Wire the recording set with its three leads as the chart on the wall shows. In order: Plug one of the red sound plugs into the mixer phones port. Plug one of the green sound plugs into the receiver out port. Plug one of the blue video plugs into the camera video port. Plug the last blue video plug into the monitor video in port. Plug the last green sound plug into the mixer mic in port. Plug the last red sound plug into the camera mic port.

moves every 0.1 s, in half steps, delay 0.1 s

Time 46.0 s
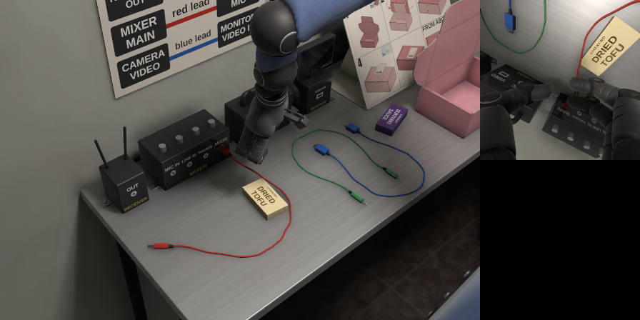C543 R511700480494593537453530417024t500476658i515523660m485523660e603571485

R560488496540444490500e524476497
R561492498538442491500e542490504
R561492498534442490500
R561496498530444488500
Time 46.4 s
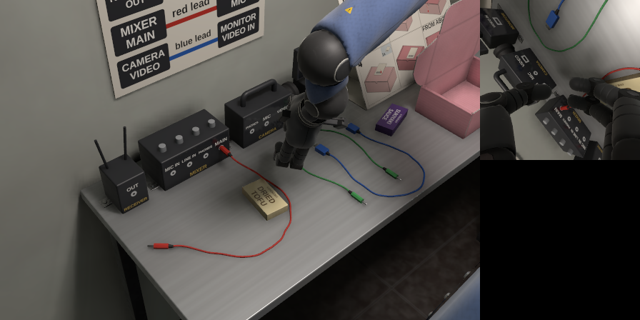C543 R524698480480580556492556418024t500476658i515523660m485523660e609564483

R555496500524448488500
R550500500520454489500e632534519
R544500500515456489500
R540500499512458489500
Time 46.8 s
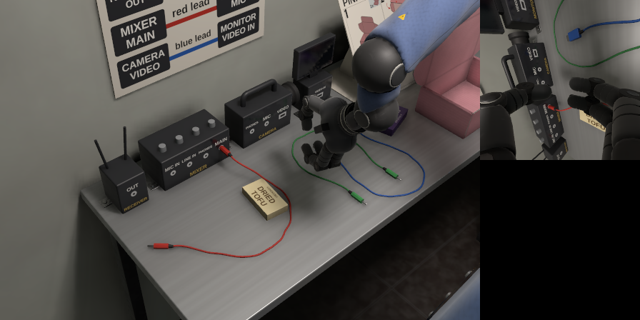C543 R536698481465573559527568432024t500476658i515523660m485523660e630568486

R537500498509460489500
R537500501507462488500
R537502501506460486500e662554474
R537504501505456485500e658550464
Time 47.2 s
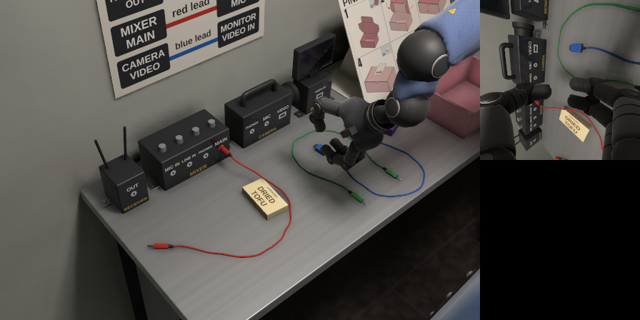C543 R544699481456573552552568449024t500476658i515523660m485523660e661578486

R541504503505452482500e647544458
R547508503502446476500e636548455
R551512505500442470500e622564457
R552516506497440467500e586554466
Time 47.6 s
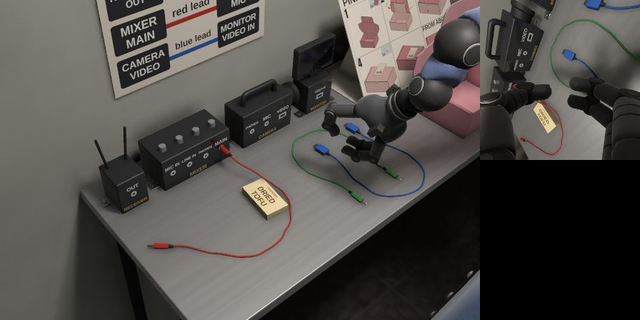C543 R554701482453580537578558475024t500476658i515523660m485523660e689586478

R554518507496442463500
R549518506494442462500
R548518504494442462500
R548518504494444459500e468484516
